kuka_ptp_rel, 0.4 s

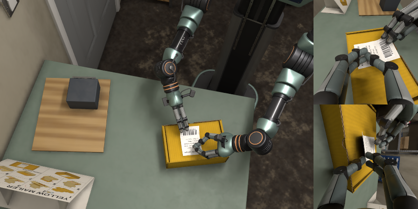R joints -6 -1 86 -126 48 115, 511 -84 103, 58 62 -53, 46 28 84, 0, tips 0 -8 146, 12 6 147, -12 7 147. L joints 19 -7 59 49 -67 2, 558 -2 107, 22 -78 -59, -96 -28 0, 0, tips 0 6 144, 12 -4 146, -12 -4 146. Torso joints 881. Base. Camera 994 21 1278, -40 -18 -90, -44 90 1

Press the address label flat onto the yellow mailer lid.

R: PTP_REL {A1 -0.05, A2 0.13, A3 -0.70, A4 0.69, A5 -0.43, A6 -0.85}
L: PTP_REL {A1 -0.05, A2 -0.01, A3 0.08, A4 -0.02, A5 -0.02, A6 0.02}
L: SET_middle({middle_x 0.0, middle_y 0.9, middle_z 0.0})
